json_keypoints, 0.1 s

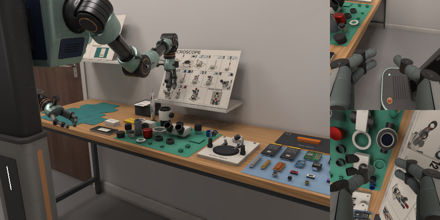R 626 -213 216, 0 0 -100, 99 17 0, 35, tips 0 -27 145, 12 25 146, -12 25 147. L 217 92 101, 0 -88 -47, -100 0 0, 30, tips 0 24 145, 12 -23 146, -12 -23 146. Base. Camera -748 -954 532, 84 47 -27, 48 -87 -3
{"right": {"points": [626.3, -212.4, 335.6, 599.5, -217.2, 215.6, 653.4, -207.9, 215.6], "thumb": [0.0, -26.6, 145.5], "index": [11.5, 25.4, 146.5], "middle": [-11.5, 25.1, 146.5]}, "left": {"points": [216.3, 198.3, 157.7, 191.8, 92.3, 101.3, 241.5, 92.4, 101.4], "thumb": [0.0, 23.9, 145.2], "index": [11.5, -22.9, 146.5], "middle": [-11.5, -22.9, 146.5]}, "base": [0.0, 0.0, 0.000]}

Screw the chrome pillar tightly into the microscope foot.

{"right": {"points": [634.3, -160.3, 345.4, 608.0, -167.6, 225.4, 660.4, -153.2, 225.4], "thumb": [0.0, -26.2, 145.4], "index": [11.5, 25.5, 146.4], "middle": [-11.5, 25.2, 146.5]}, "left": {"points": [216.3, 198.5, 157.7, 191.9, 92.5, 101.3, 241.4, 92.6, 101.4], "thumb": [0.0, 23.7, 145.1], "index": [11.5, -22.6, 146.5], "middle": [-11.5, -22.6, 146.5]}, "base": [0.0, 0.2, 0.000]}
